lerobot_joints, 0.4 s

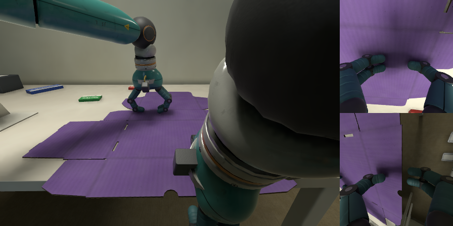R joints 86 39 -86 138 -143 99 115, 348 -43 -6, 44 6 -90, -90 -2 -44, 42, tips 0 -30 130, 12 29 131, -12 29 130. L joints 100 32 -77 60 -99 74 140, 639 63 3, 13 -3 -99, 0 100 -3, 43, tips 0 31 129, 12 -29 129, -12 -29 131. Torso joints 414. Base. Head 0 24. Camera 191 0 198, 91 0 -41, 0 -100 0
{"right_j1.pos": 85.7, "right_j2.pos": 38.8, "right_j3.pos": -85.6, "right_j4.pos": 137.7, "right_j5.pos": -143.2, "right_j6.pos": 99.0, "right_j7.pos": 114.5, "right_grip.pos": 34, "right_thumb_x.pos": 0.0, "right_thumb_y.pos": -30.5, "right_thumb_z.pos": 129.8, "right_index_x.pos": 11.5, "right_index_y.pos": 29.4, "right_index_z.pos": 130.9, "right_middle_x.pos": -11.5, "right_middle_y.pos": 28.8, "right_middle_z.pos": 130.2, "left_j1.pos": 99.9, "left_j2.pos": 32.3, "left_j3.pos": -77.0, "left_j4.pos": 59.5, "left_j5.pos": -98.8, "left_j6.pos": 74.3, "left_j7.pos": 140.0, "left_grip.pos": 34, "left_thumb_x.pos": 0.0, "left_thumb_y.pos": 30.8, "left_thumb_z.pos": 128.6, "left_index_x.pos": 11.5, "left_index_y.pos": -28.9, "left_index_z.pos": 129.4, "left_middle_x.pos": -11.5, "left_middle_y.pos": -29.2, "left_middle_z.pos": 130.9, "t1.pos": 413.5, "forward.pos": 0.0, "left.pos": 0.0, "turn_left.pos": 0.0, "pan.pos": 0.0, "tilt.pos": 24.1}

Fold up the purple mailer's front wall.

{"right_j1.pos": 86.3, "right_j2.pos": 40.1, "right_j3.pos": -84.6, "right_j4.pos": 135.9, "right_j5.pos": -142.2, "right_j6.pos": 96.8, "right_j7.pos": 112.4, "right_grip.pos": 34, "right_thumb_x.pos": 0.0, "right_thumb_y.pos": -30.6, "right_thumb_z.pos": 129.8, "right_index_x.pos": 11.5, "right_index_y.pos": 30.1, "right_index_z.pos": 130.6, "right_middle_x.pos": -11.5, "right_middle_y.pos": 29.0, "right_middle_z.pos": 130.3, "left_j1.pos": 99.4, "left_j2.pos": 31.9, "left_j3.pos": -77.3, "left_j4.pos": 59.0, "left_j5.pos": -99.0, "left_j6.pos": 73.6, "left_j7.pos": 139.6, "left_grip.pos": 34, "left_thumb_x.pos": 0.0, "left_thumb_y.pos": 29.7, "left_thumb_z.pos": 131.5, "left_index_x.pos": 11.5, "left_index_y.pos": -29.9, "left_index_z.pos": 133.4, "left_middle_x.pos": -11.5, "left_middle_y.pos": -29.1, "left_middle_z.pos": 131.0, "t1.pos": 412.9, "forward.pos": 0.1, "left.pos": 0.2, "turn_left.pos": 0.0, "pan.pos": 0.0, "tilt.pos": 24.1}
